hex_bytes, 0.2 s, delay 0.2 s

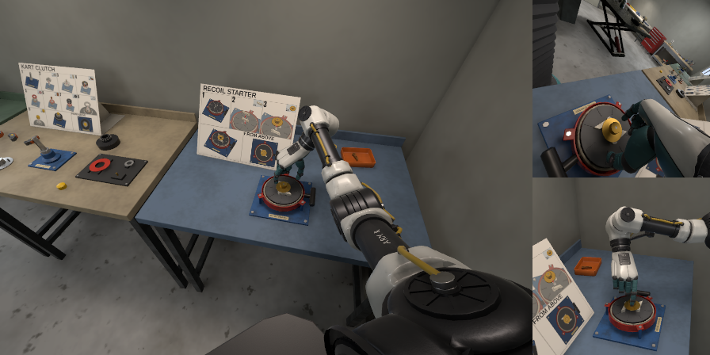R 76 589 557, 0 100 0, -97 0 -26, 41, tips 15 11 124, 14 90 125, 6 43 74, -10 40 66, -22 39 60. Base. Camera 690, 0 72 69, 100 0 0

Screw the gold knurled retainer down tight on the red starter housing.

80E85D82D7FD8017359DD8008008008087CD7FD8008008008008008008008008007FB8007FD
